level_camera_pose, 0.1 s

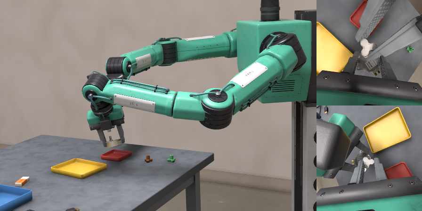R -182 390 1674, -17 86 -48, -64 27 72, 24. L -167 436 1642, 17 91 38, 98 -18 -1, 49. Camera 1381, -1 19 98, 100 5 0
R454597669483586452436527572024 L458609660517591538598482499049

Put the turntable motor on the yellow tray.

R454598668483586452436527572000 L458609660517591538598482499039
